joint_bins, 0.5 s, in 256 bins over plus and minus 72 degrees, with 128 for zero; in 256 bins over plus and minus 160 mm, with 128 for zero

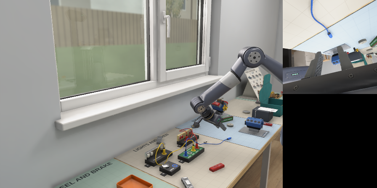R joints -37 66 64 -23 93 -24, 449 183 853, -27 -69 -68, 93 -37 0, 35. Torso joints 514. Base. Camera -47 1392 1327, 65 -73 -22, -75 -66 -2

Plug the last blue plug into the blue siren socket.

130 133 129 127 123 128 82 128 128 128 128
